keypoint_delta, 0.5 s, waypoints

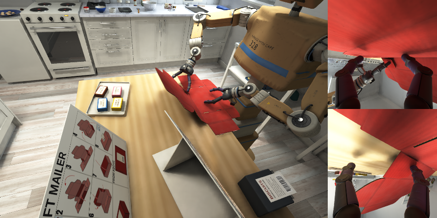R 133 594 832, -44 67 -60, 80 0 -59, 126, tips 0 -74 146, 0 76 145. L 323 602 748, -69 57 45, -46 14 -88, 92, tips 0 54 146, 0 -54 146. Base. Camera 1465, 5 70 71, 100 -6 0

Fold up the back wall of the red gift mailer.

R509487533504496478518496499t500500500i500498501 L498515498506510504510495510t500502500i500500500 B500500500
